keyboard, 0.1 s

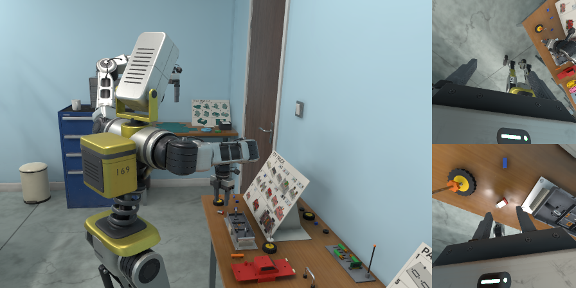R 50 652 1327, 0 100 -1, 74 -1 -67, 51. L -223 202 1504, 0 100 0, 73 0 -69, 110. Base. Camera 721, 1 27 96, 100 -4 0

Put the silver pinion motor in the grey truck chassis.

R> f5 w1 q5
